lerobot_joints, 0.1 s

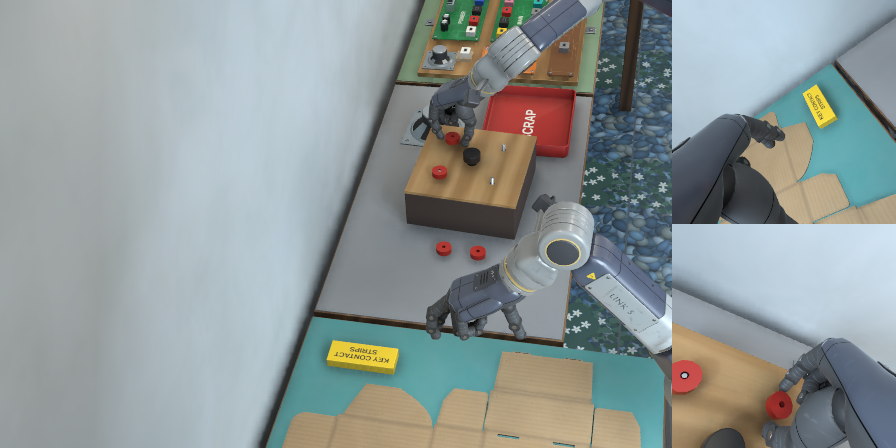R joints 35 87 -92 89 50 -81 81, 585 -170 98, 0 0 -100, 92 -39 0, 21, tips 15 22 125, 15 72 126, 7 44 74, -10 40 66, -22 39 60. L joints 61 56 -43 102 47 -98 8, 501 357 163, 0 0 -100, -100 0 0, 96, tips 15 12 123, 23 -106 124, 6 -106 125, -10 -40 66, -21 -39 60. Torso joints 512. Base. Camera 424 1342 1288, 19 -71 -67, -98 -17 -10
{"right_j1.pos": 34.6, "right_j2.pos": 86.7, "right_j3.pos": -92.0, "right_j4.pos": 89.4, "right_j5.pos": 50.0, "right_j6.pos": -80.8, "right_j7.pos": 81.5, "right_grip.pos": 22, "right_thumb_x.pos": 14.8, "right_thumb_y.pos": 22.1, "right_thumb_z.pos": 124.5, "right_index_x.pos": 15.0, "right_index_y.pos": 71.9, "right_index_z.pos": 125.7, "right_middle_x.pos": 6.6, "right_middle_y.pos": 43.7, "right_middle_z.pos": 73.9, "right_ring_x.pos": -10.1, "right_ring_y.pos": 40.5, "right_ring_z.pos": 66.1, "right_little_x.pos": -21.6, "right_little_y.pos": 38.6, "right_little_z.pos": 59.6, "left_j1.pos": 60.5, "left_j2.pos": 55.9, "left_j3.pos": -43.4, "left_j4.pos": 101.8, "left_j5.pos": 46.7, "left_j6.pos": -98.1, "left_j7.pos": 7.6, "left_grip.pos": 100, "left_thumb_x.pos": 15.1, "left_thumb_y.pos": 12.3, "left_thumb_z.pos": 123.0, "left_index_x.pos": 23.2, "left_index_y.pos": -105.5, "left_index_z.pos": 124.3, "left_middle_x.pos": 5.9, "left_middle_y.pos": -106.2, "left_middle_z.pos": 125.3, "left_ring_x.pos": -10.3, "left_ring_y.pos": -39.9, "left_ring_z.pos": 66.3, "left_little_x.pos": -21.3, "left_little_y.pos": -38.9, "left_little_z.pos": 60.0, "t1.pos": 512.2, "forward.pos": 0.0, "left.pos": 0.0, "turn_left.pos": 0.0}

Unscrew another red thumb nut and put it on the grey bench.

{"right_j1.pos": 24.2, "right_j2.pos": 86.8, "right_j3.pos": -91.0, "right_j4.pos": 79.5, "right_j5.pos": 51.1, "right_j6.pos": -98.0, "right_j7.pos": 103.7, "right_grip.pos": 22, "right_thumb_x.pos": 15.2, "right_thumb_y.pos": 21.4, "right_thumb_z.pos": 124.5, "right_index_x.pos": 14.9, "right_index_y.pos": 72.4, "right_index_z.pos": 125.7, "right_middle_x.pos": 6.5, "right_middle_y.pos": 43.9, "right_middle_z.pos": 73.3, "right_ring_x.pos": -10.1, "right_ring_y.pos": 40.5, "right_ring_z.pos": 66.1, "right_little_x.pos": -21.3, "right_little_y.pos": 38.6, "right_little_z.pos": 59.6, "left_j1.pos": 60.4, "left_j2.pos": 56.2, "left_j3.pos": -43.2, "left_j4.pos": 101.7, "left_j5.pos": 46.9, "left_j6.pos": -98.3, "left_j7.pos": 7.7, "left_grip.pos": 100, "left_thumb_x.pos": 15.1, "left_thumb_y.pos": 12.0, "left_thumb_z.pos": 123.1, "left_index_x.pos": 23.3, "left_index_y.pos": -105.6, "left_index_z.pos": 124.3, "left_middle_x.pos": 6.0, "left_middle_y.pos": -106.2, "left_middle_z.pos": 125.3, "left_ring_x.pos": -10.4, "left_ring_y.pos": -39.9, "left_ring_z.pos": 66.7, "left_little_x.pos": -21.7, "left_little_y.pos": -38.7, "left_little_z.pos": 60.2, "t1.pos": 510.2, "forward.pos": 0.0, "left.pos": 0.0, "turn_left.pos": 0.0}
